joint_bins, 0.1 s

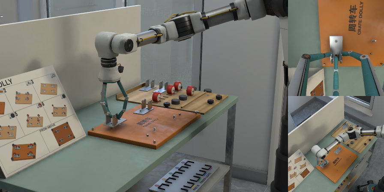R joints 69 26 -75 66 70 -90 -67, 692 -214 70, -4 -3 -100, -27 96 -2, 20, tips 0 -23 199, 21 13 199, -2 1 193. Torso joints 469. Base. Camera 1031 1456 636, -26 -93 -27, -96 27 0

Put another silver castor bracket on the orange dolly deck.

127 127 128 126 127 130 127 7 128 128 128 128 128 128 128 128 128 128 128 128 128
